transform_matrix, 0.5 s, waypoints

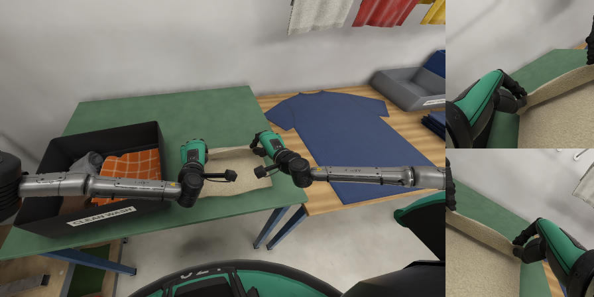R 477 -215 915, 52 17 -84, 85 -1 53, 4, tips 15 33 125, 24 50 126, 6 54 127, -11 43 56, -22 42 51. L 481 -29 918, 52 -18 -83, -85 1 -53, 1, tips 15 -36 125, 24 -50 126, 5 -52 127, -11 -43 56, -22 -42 51. Base. Head -11 49. Camera 90 -15 1410, 63 -13 -77, -20 -98 1
right matrix: -0.083 0.849 0.523 0.477 0.986 -0.008 0.169 -0.215 0.147 0.529 -0.836 0.915; gripper: 0.004; thumb: 0.015 0.033 0.125; index: 0.024 0.050 0.126; middle: 0.006 0.054 0.127; ring: -0.011 0.043 0.056; little: -0.022 0.042 0.051
left matrix: -0.099 -0.847 0.523 0.481 -0.984 0.005 -0.177 -0.029 0.147 -0.532 -0.834 0.918; gripper: 0.001; thumb: 0.015 -0.036 0.125; index: 0.024 -0.050 0.126; middle: 0.005 -0.052 0.127; ring: -0.011 -0.043 0.056; little: -0.022 -0.042 0.051
base: 0.000 0.000 0.000
head: -0.199 0.848

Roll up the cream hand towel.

right matrix: -0.101 0.808 0.581 0.467 0.984 -0.004 0.177 -0.215 0.145 0.590 -0.794 0.907; gripper: 0.000; thumb: 0.017 0.052 0.118; index: 0.021 0.040 0.122; middle: 0.006 0.045 0.122; ring: -0.010 0.042 0.056
left matrix: -0.110 -0.808 0.579 0.471 -0.983 0.002 -0.184 -0.029 0.147 -0.589 -0.795 0.910; gripper: 0.000; thumb: 0.017 -0.054 0.118; index: 0.021 -0.041 0.122; middle: 0.005 -0.043 0.122; ring: -0.011 -0.043 0.055
